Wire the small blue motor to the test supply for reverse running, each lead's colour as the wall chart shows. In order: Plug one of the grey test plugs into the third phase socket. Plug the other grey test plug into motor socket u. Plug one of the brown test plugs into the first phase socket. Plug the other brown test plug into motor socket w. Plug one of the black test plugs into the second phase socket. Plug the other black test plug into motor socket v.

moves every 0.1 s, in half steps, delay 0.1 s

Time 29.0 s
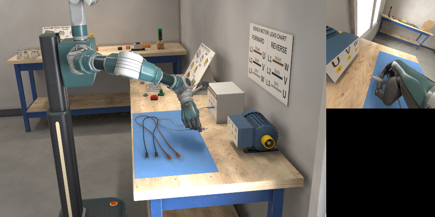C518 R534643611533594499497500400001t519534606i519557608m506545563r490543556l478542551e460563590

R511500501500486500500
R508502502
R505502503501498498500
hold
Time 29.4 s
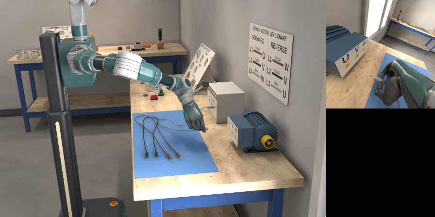C518 R537643611533594503508500400001t519534606i519557608m506545563r490543556l478542551e460563589

hold
R497498501
hold
hold
R517500502500498500500
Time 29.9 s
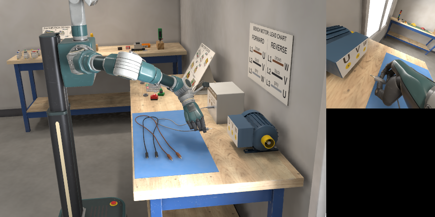C518 R537644611534594503509500400001t519534606i519557608m506545563r490543556l478542551e460563589

R537502504
R555502507500496500500
R564502507
R560500507
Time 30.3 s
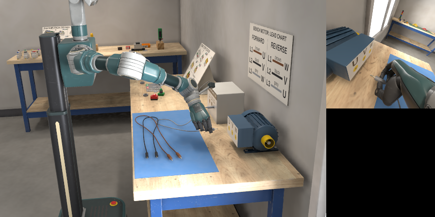C518 R545645612533594504511501401001t519534606i519557608m506545563r490543556l478542551e463564592

R546500507498498499500
R529498504t500505498
R515498501
R504498502
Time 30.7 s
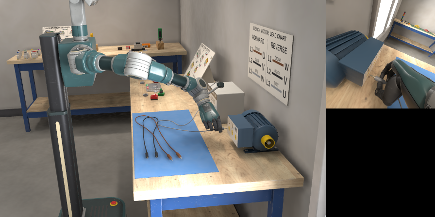C518 R555645612533594504512500401001t519534606i519557608m506545563r490543556l478542551e468566599

hold
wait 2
R499498502
R502496501
R503496499
